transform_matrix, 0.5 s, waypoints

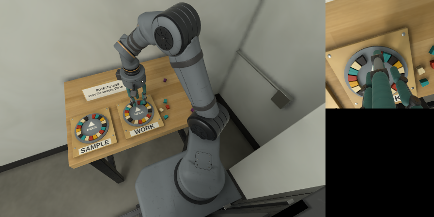R 491 80 55, 0 0 -100, 45 -89 0, 42. Base. Head -22 56. Camera 6 142 682, 52 -21 -83, -37 -93 0
matrix: 0.892 0.453 0.000 0.491 0.453 -0.892 0.000 0.080 0.000 0.000 -1.000 0.055; gripper: 0.042
base: 0.000 0.000 0.000
head: -0.377 0.974

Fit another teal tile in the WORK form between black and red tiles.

matrix: 0.984 -0.181 0.001 0.482 -0.181 -0.984 -0.001 0.009 0.001 0.001 -1.000 0.057
head: -0.375 0.971
